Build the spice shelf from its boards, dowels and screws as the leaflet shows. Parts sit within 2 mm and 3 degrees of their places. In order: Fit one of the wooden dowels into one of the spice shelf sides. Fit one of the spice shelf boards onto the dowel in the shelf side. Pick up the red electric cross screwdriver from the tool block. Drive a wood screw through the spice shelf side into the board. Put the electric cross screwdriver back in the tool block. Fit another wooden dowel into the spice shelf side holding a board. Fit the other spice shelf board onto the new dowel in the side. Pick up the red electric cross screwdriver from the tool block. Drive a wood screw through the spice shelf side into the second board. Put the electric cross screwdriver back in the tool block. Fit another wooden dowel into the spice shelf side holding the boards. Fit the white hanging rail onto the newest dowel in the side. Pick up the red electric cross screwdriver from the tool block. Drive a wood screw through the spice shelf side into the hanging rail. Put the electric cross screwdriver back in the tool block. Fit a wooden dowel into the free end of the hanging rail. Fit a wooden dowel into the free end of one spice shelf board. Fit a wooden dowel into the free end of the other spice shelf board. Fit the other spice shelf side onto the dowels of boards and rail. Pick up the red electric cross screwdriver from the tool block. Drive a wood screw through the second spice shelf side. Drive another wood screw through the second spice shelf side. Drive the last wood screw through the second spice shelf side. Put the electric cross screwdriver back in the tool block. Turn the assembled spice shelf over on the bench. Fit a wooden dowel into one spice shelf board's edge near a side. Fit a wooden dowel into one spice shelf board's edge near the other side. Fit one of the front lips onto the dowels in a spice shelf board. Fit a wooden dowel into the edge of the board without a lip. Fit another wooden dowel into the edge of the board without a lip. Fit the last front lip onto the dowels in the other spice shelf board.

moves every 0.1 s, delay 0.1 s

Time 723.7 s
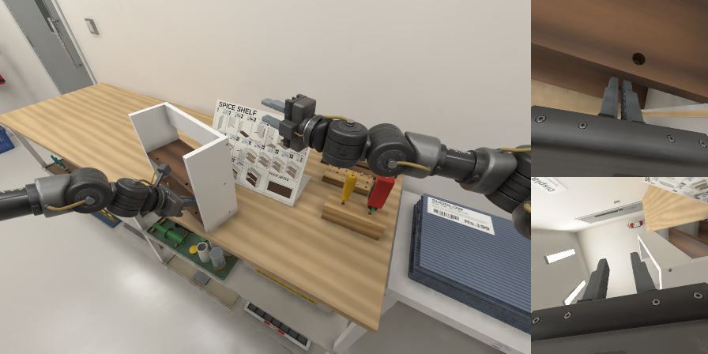C542 R497562380430502571501600499032e609564317 L440637370543571556579500439006e362567295 E499542

hold
hold
L500504499
L499507500
L499511500
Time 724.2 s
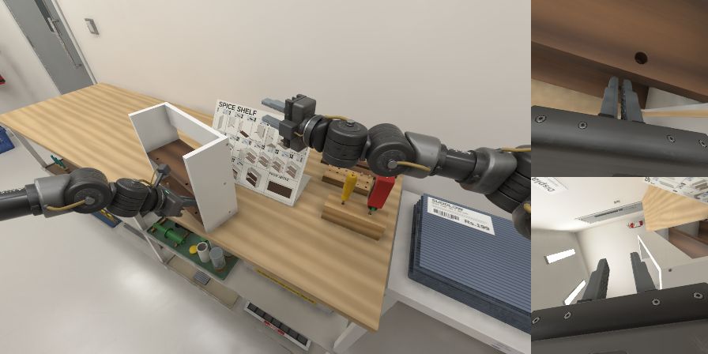C542 R497562380430502571501600499032e609564317 L439638370543571556579500439006e362567295 E499542

L499512500
L500511500
L500509500
L500508500
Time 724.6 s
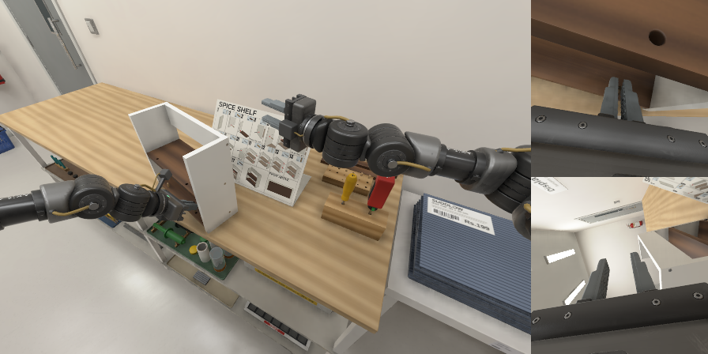C542 R497562380430502571501600499032e610564317 L439642370543571556579500439006e363570295 E499542

L500508499
L500511499
L499515499
L499517500
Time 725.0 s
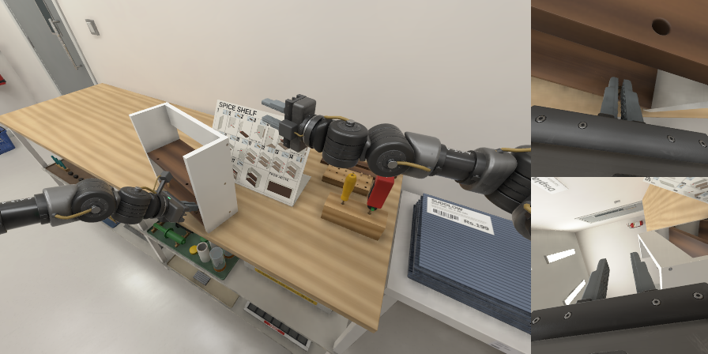C542 R497561380430501571501600499032e609565318 L439643371544569557579501439007e363571296 E499542

L499519499
L499517499
hold
hold
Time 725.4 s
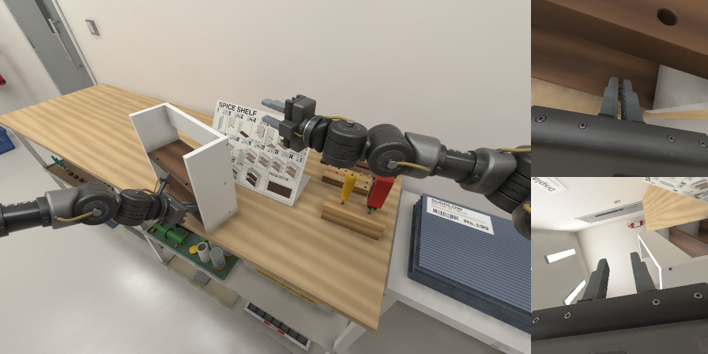C542 R497561380430501571501600499032e609565318 L439645372544568558579501439006e363572296 E499542

L498513498
L498509498
L499504498
L499500498
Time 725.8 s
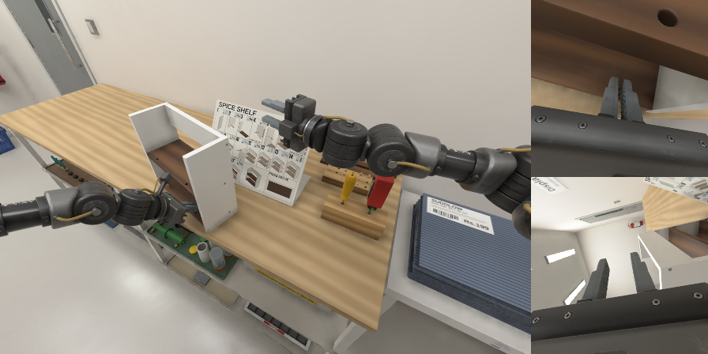C542 R497562380430502571501600499032e609564318 L439644371544569557579501439006e363572295 E499542

L499498497
R499499499 L499496497
hold
hold
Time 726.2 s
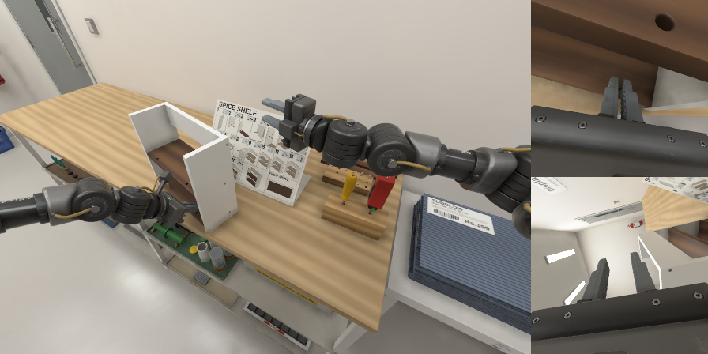C542 R497561380430502571501600499032e610564317 L439643370543571556579500439006e363571295 E499542

L502500500
hold
R501500500
hold
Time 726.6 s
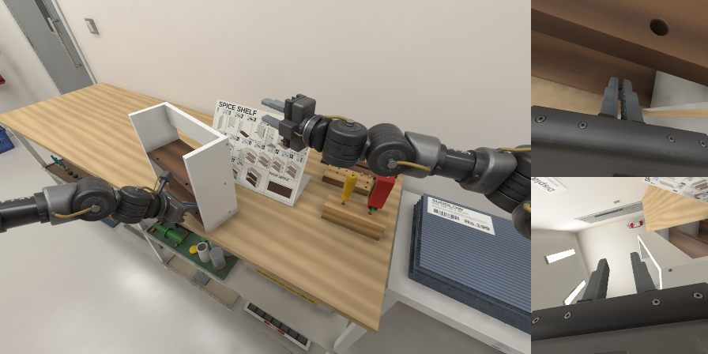C542 R497562380430502571501600499032e609564317 L439643370543571556579500439006e363571295 E499542

hold
L500500500501500499500
L500501500503500498500
L501501500504500497500
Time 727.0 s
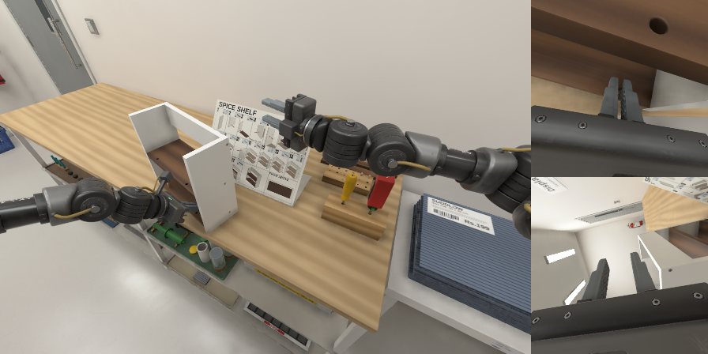C542 R497562380430502571501600499032e609564317 L439643370544570556579500439006e363571295 E499542

L501501501504500496500
L500502501503500497500
L500505500502500498500
L500506500
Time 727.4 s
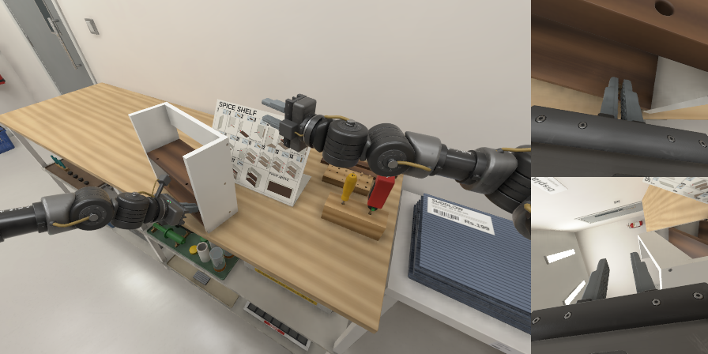C542 R497562380430502571501600499032e610564317 L440644370547565560579500439006e362574293 E499542

L500507500
L500505500
L500505500
R500501501
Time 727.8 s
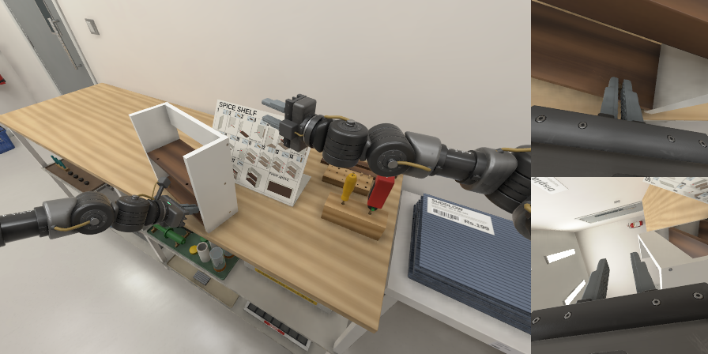C542 R497561380430502571501600499032e610564318 L440645371547564561579500439006e362575292 E499542

hold
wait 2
L500505499
L500507499
L500509499
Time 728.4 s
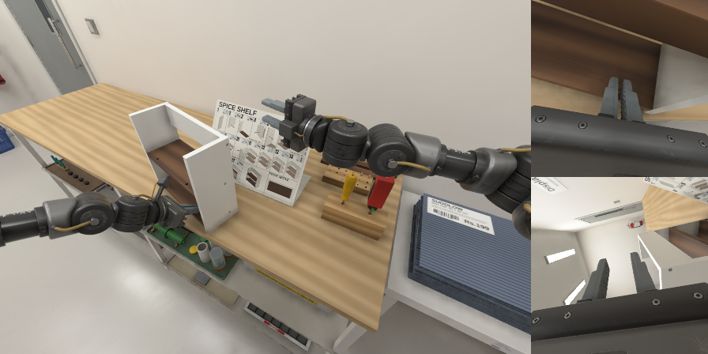C542 R497562380430502571501600499032e609564318 L440646371547564561579500439006e362575292 E499542

L500511499
L500513499
L500514499
hold
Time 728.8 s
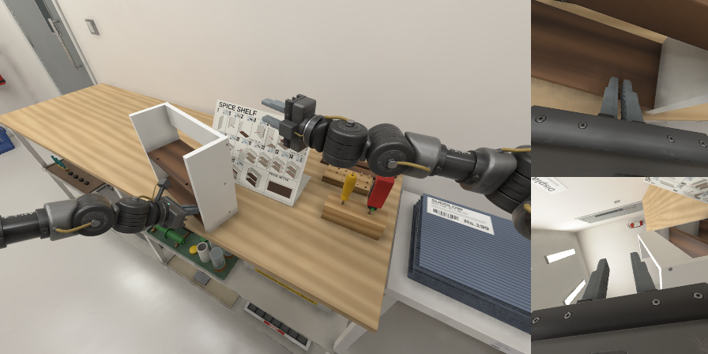C542 R497561380430502571501600499032e609564318 L439647371547563561579500439006e362576292 E499542

hold
hold
hold
hold
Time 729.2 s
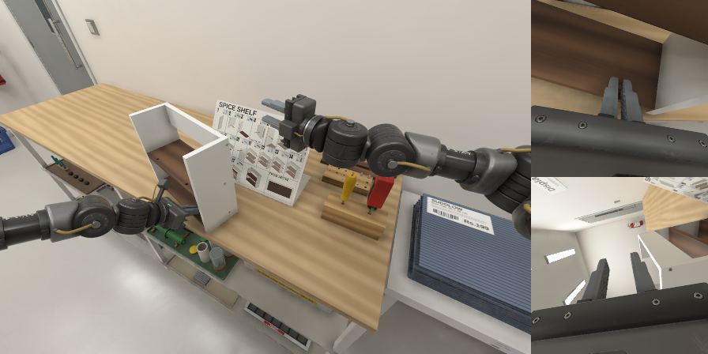C542 R497561380430502571501600499032e609565318 L439647371548563561579500439006e362577292 E499542

L499510499
L499509499
L500506499e502496504
L500503499
L500502499
L500500499499500501516
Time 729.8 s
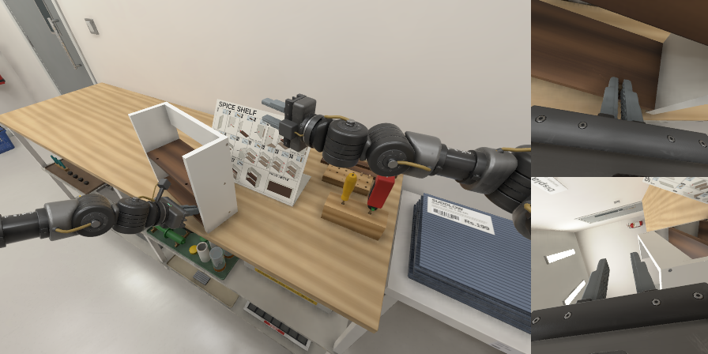C542 R497561380430502571501600499032e610564317 L440647370547564561579500439006e362575292 E499542

L500500499499500501500
hold
hold
hold
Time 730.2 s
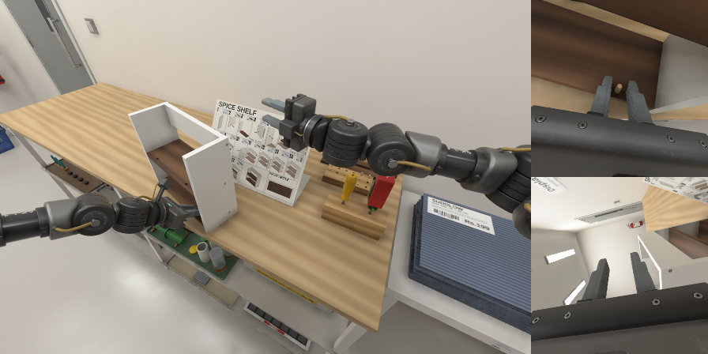C542 R497561380430502571501600499032e610564317 L439647370547565560579500439022e362575292 E499542

L498497498
L495494495
L490488488
L485483481
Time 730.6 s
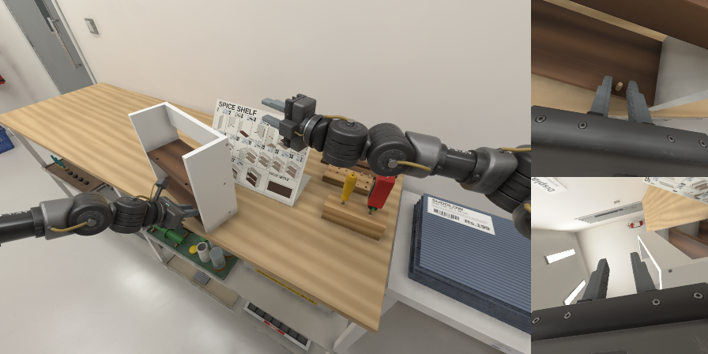C542 R497562380430502571501600499032e609564317 L437644368547565560579500439022e359573290 E499542

L477482473
L472483467
L469483466
L470478470
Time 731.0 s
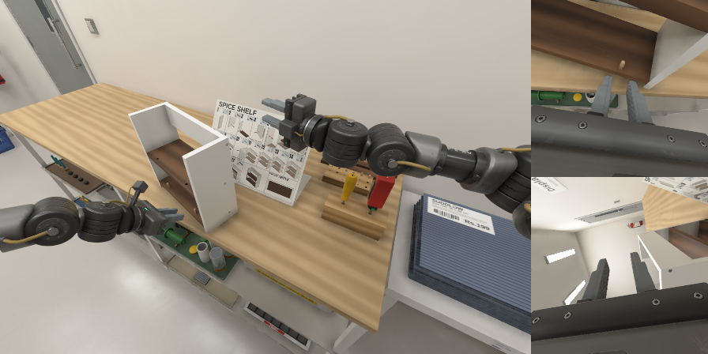C542 R497561380430502571501600499032e610564317 L427637356547565560579500439022e350568276 E499542

L479464484
L489448498
L497436509e496470497
L500430513e501468504
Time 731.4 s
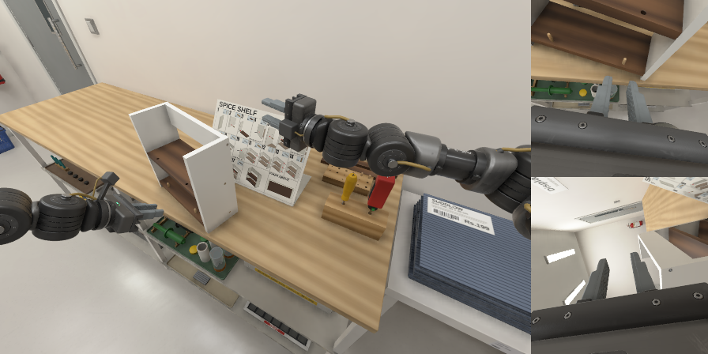C542 R497561380430502571501600499032e610564318 L421622352547565560579500439022e345562268 E499542

L500428515e504469508
L500430514e505471509
L500432514e506472510
L500432514e508470511
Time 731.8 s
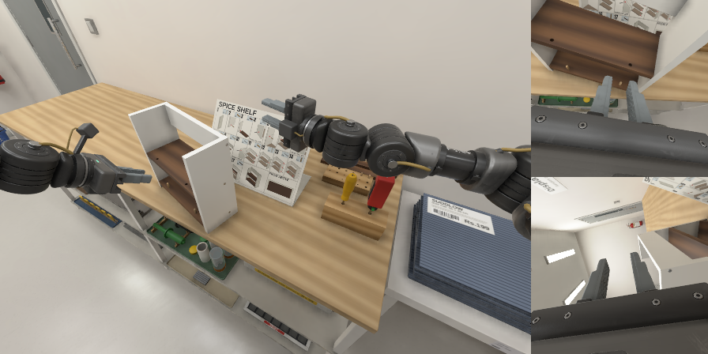C542 R497562380430502571501600499032e610564317 L421594357547565560579500439022e345550270 E499542

L500433514e510469512
L501438512e511471512
L501452509e510477510
L500468506e508483507
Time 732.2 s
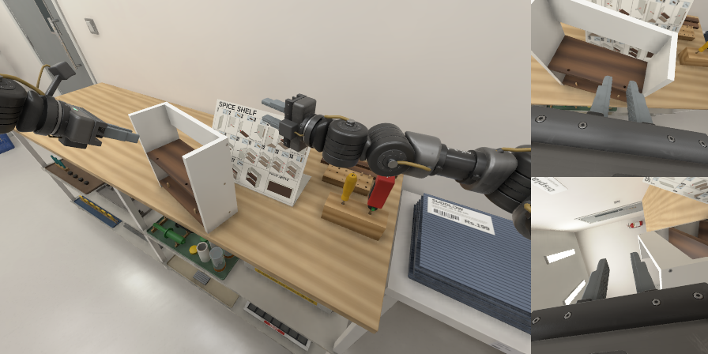C542 R497561380430502571501600499032e609564317 L420566363547565560579500439022e350536275 E499542

L500484504
hold
L500499500
hold
hold
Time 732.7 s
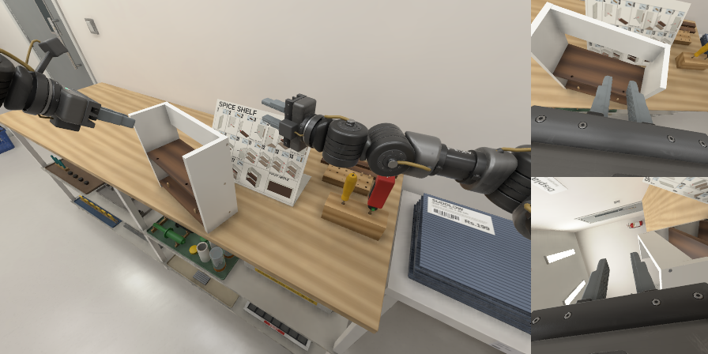C542 R497561380430502571501600499032e610564317 L421562364547565560579500439022e351533276 E499542

B504500500
B517500500
B531500500
L500504507 B539500500
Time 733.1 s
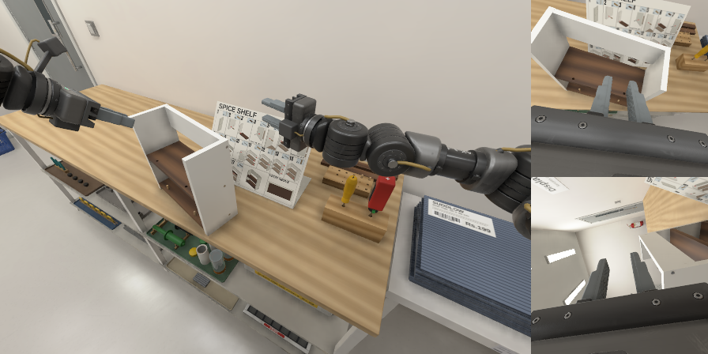C541 R497560380430501571501600499032e610565318 L421561364547564561579500439022e351534276 E499542

B537500500
B526500500
hold
B501500496
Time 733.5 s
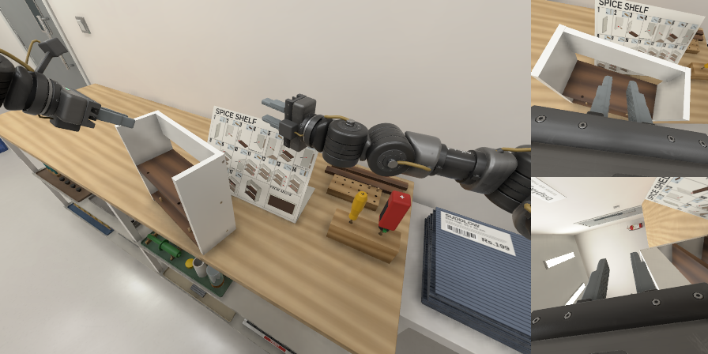C543 R497563379430503571501600498032e610564313 L421563363547566559579499439022e351533271 E499542

B498500489
B499500481
B499500475
R502507511 L502507512 B500500469
